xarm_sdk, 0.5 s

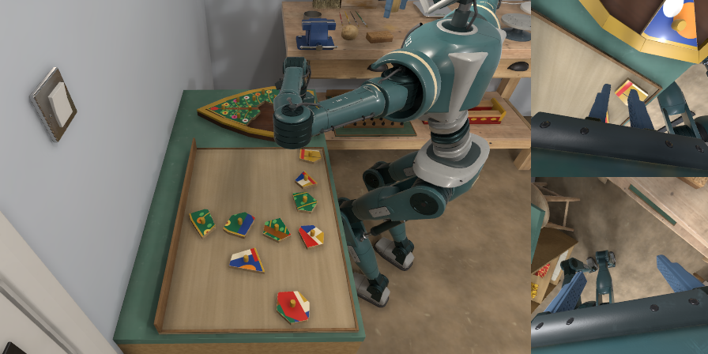R 356 -323 290, 0 0 -100, 0 -100 0, 110. L 306 306 89, -15 8 -99, -46 -89 0, 28. Base. Camera -256 1040 801, 49 -51 -71, -73 -69 0
right.set_servo_cartesian([356.0, -323.0, 290.0, -179.9, 0.0, 0.0])
right.set_gripper_position(850)
left.set_servo_cartesian([305.9, 306.1, 89.1, -179.8, 9.6, -27.6])
left.set_gripper_position(218)
base.move(0.0, 0.0, 0.0)

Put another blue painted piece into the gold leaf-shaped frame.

right.set_servo_cartesian([355.9, -323.0, 289.9, -180.0, 0.0, 0.0])
left.set_servo_cartesian([188.4, 386.7, 87.9, -180.1, 15.7, -9.4])
base.move(-0.1, 0.0, 0.0)
